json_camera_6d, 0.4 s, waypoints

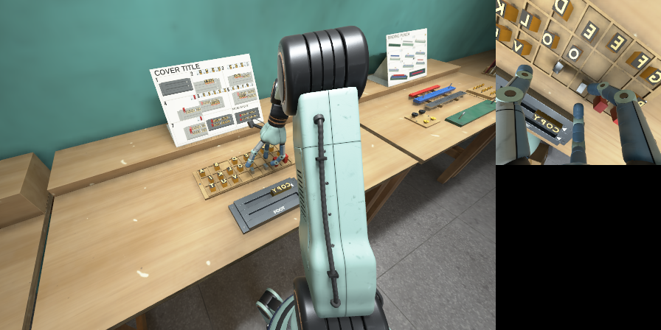R 70 -20 771, -16 78 61, 84 -22 50, 71, tips 0 -82 147, 21 12 147, -21 12 147. Base. Camera 577, 0 -72 -69
{"arm": {"position": [0.070, -0.020, 0.771], "rotation": [-0.519, -0.590, 0.619, 0.840, -0.218, 0.497], "gripper": 0.071, "thumb": [0.000, -0.082, 0.147], "index": [0.021, 0.012, 0.147], "middle": [-0.021, 0.012, 0.147]}, "base": [0.000, 0.000, 0.000]}

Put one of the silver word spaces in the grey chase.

{"arm": {"position": [0.068, -0.018, 0.776], "rotation": [-0.519, -0.595, 0.613, 0.840, -0.221, 0.496], "gripper": 0.072, "thumb": [0.000, -0.082, 0.147], "index": [0.022, 0.013, 0.146], "middle": [-0.021, 0.013, 0.146]}, "base": [0.000, 0.000, 0.000]}
